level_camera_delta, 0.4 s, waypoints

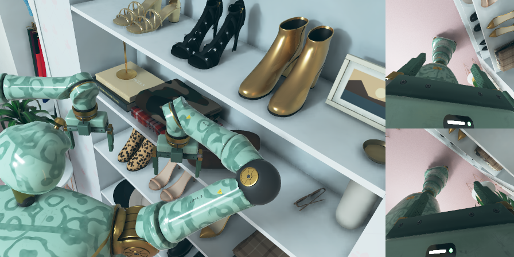R -6 734 720, 0 100 0, 100 0 -4, 110. L -275 726 808, 0 100 0, 100 0 -3, 110. Camera 2071, 3 62 78, 100 -6 0

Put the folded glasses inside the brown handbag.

R503502500503505499494 L507503503503503497500
